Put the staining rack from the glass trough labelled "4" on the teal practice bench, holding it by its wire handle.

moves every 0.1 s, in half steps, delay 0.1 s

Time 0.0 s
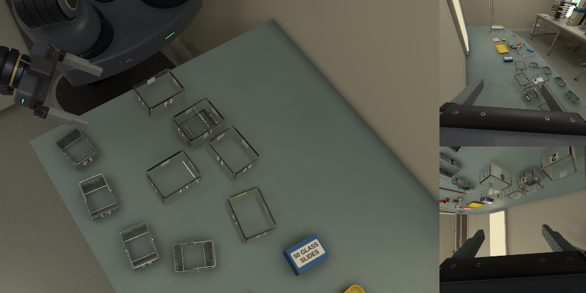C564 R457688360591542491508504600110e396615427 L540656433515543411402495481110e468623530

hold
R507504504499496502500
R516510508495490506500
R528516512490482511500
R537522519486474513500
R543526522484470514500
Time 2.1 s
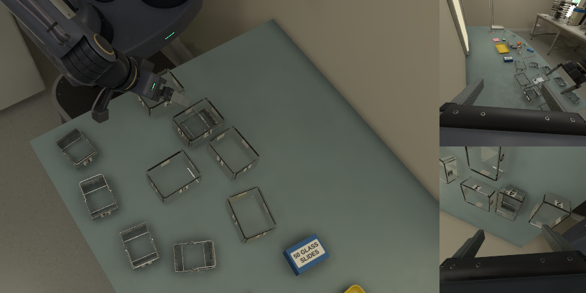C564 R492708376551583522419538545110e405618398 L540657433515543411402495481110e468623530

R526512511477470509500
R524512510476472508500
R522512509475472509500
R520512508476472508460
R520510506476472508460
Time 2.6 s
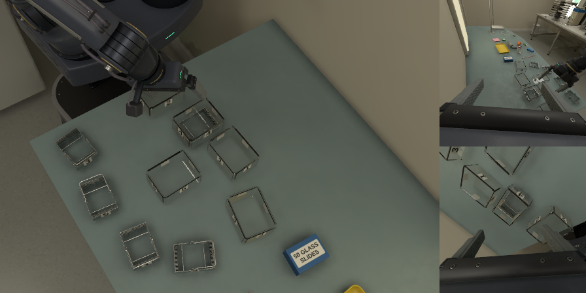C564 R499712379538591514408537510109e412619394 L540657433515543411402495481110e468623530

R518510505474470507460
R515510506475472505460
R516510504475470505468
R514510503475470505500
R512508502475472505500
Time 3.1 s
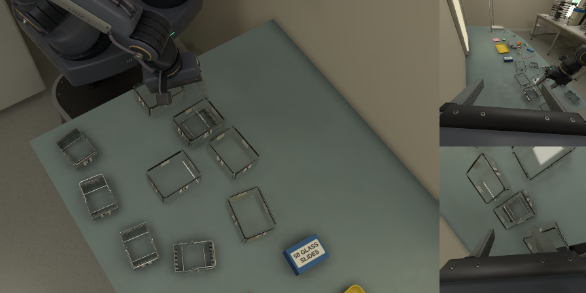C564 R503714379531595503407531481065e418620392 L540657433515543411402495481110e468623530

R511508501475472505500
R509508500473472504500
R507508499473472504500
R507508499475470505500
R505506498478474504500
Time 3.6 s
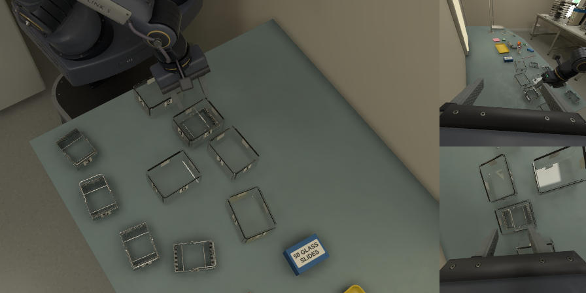C564 R506717379528595489415519451055e423619392 L540657433515543411402495481110e468623530

R502504496483482502500
R499502497488488501500
L499498502
hold
hold
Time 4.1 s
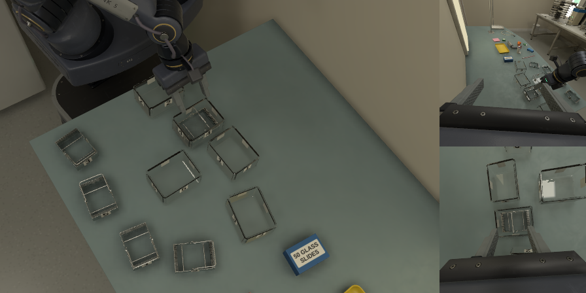C564 R506717379528594483420514442055e424619393 L540657433515543411402495481110e468623530

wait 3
R499498502
hold
hold
R500502500500500500465
R505526498500498500500
R513550496
R515556497500498500500
R513546496500498500500
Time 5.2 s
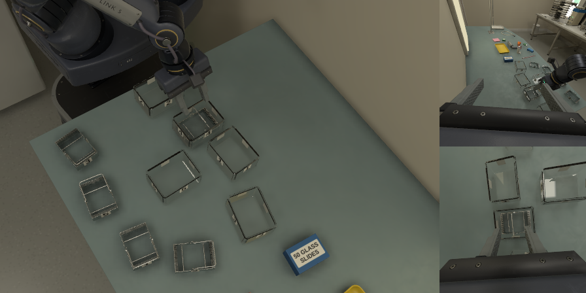C564 R508724378528594484421514441031e431621390 L540657433515543411402495481110e468623530

R509534496
R506524497498498499500
R503510499498498499500
hold
hold
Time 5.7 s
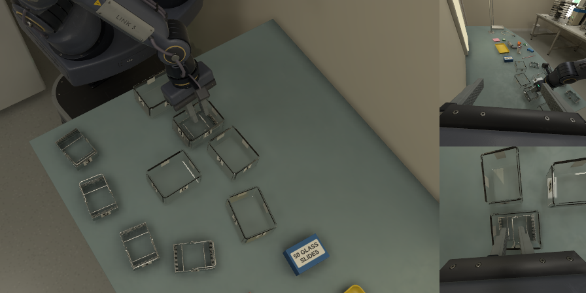C564 R510731377529594484421513440020e435623389 L540657433515543411402495481110e468623530

R500498500500500500480
hold
hold
R497500501
hold
hold
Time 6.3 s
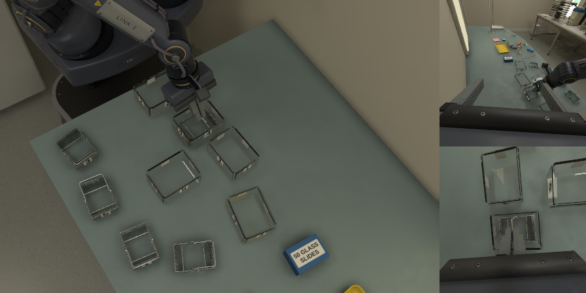C564 R510731377529594484421513440001e435623389 L540657433515543411402495481110e468623530

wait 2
R499482502
R500460500
R500434500
R499424502
R499430502
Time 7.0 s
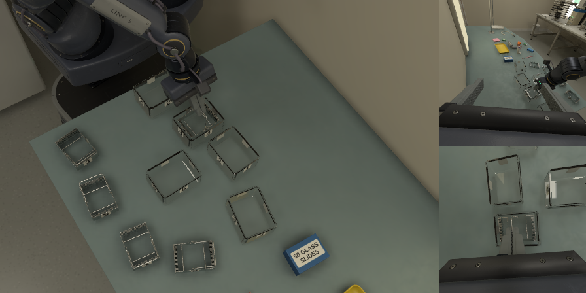C564 R510722377529594484421513440001e428620391 L540657433515543411402495481110e468623530

R499448502
R498470499
hold
hold
hold
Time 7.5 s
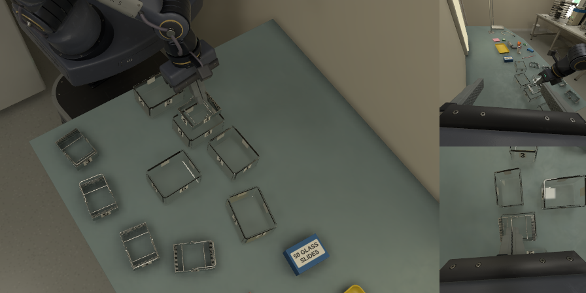C564 R510713377529594484421513440001e425619393 L540657433515543411402495481110e468623530

R519500507
R538500513500496500500
R561500521500494500500e550514481
R577498524500494500500
R585498526500494500500
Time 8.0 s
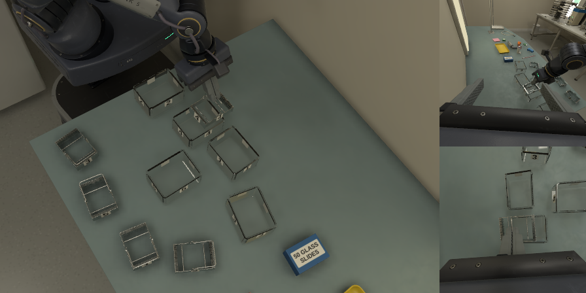C564 R522713380529595485423513437001e435622390 L540656433515543411402495481110e468623530

R585500526500492500500
R586506529499492497500
R581516526499492497500
R568538522500492500500
R551558515500492500500
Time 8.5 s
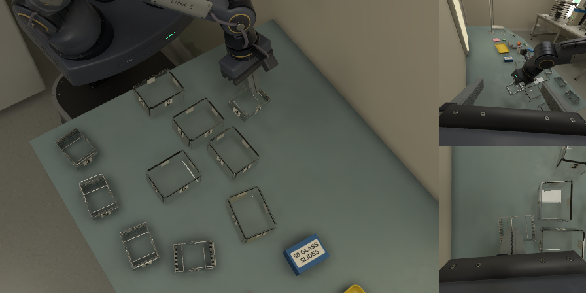C564 R543717387530595487428513432001e454629389 L541657433515543411402495481110e468623530

R528566510
R511560506499496497500
R499546502499496497500
R497532501500496500500
R497520501500498500500
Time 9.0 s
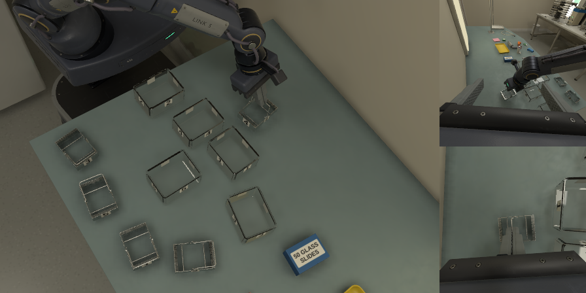C564 R547731388530594488431513429001e463635388 L541657433515543411402495481110e468623530

R498512499
hold
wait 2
R497502501500500500523
hold
hold
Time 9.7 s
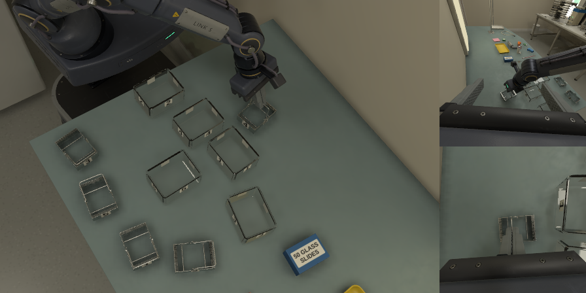C564 R547732388531594488431513429001e463635388 L541657433515543411402495481110e468623530

hold
hold
hold
R495486502500500500540
R487466504500500500540
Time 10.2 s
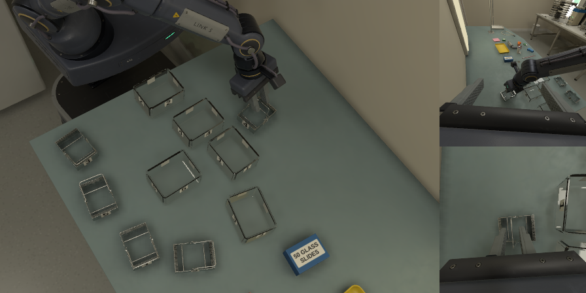C564 R547733388531594488431513429030e463635388 L541657433515543411402495481110e468623530

R477438509500500500532
R471410512
R469408511e444468504
R475426509
R483452507
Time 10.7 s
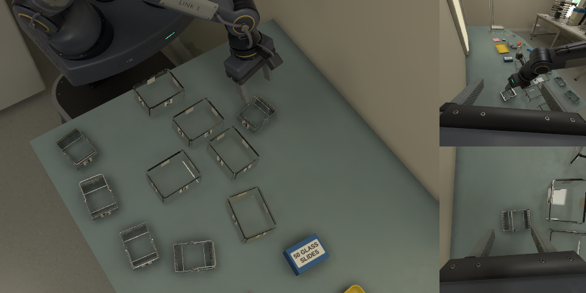C564 R541715390531594488431513429069e451627390 L541657433515543411402495481110e468623530

R493476505
R497494501
hold
hold
hold
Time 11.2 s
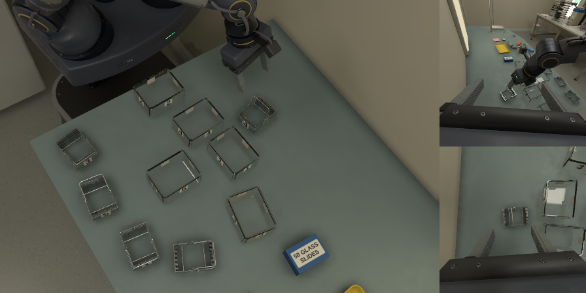C564 R540710391531594488431513429069e449626390 L541657433515543411402495481110e468623530

hold
hold
hold
hold
hold
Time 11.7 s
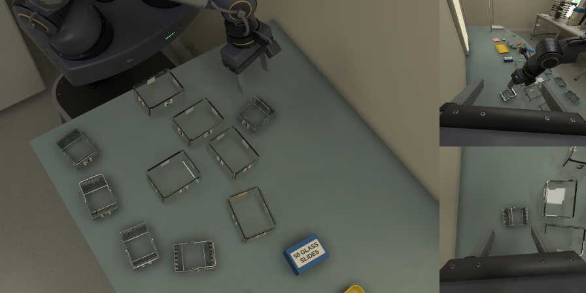C564 R540710391531594488431513429069e449626390 L541657433515543411402495481110e468623530

done
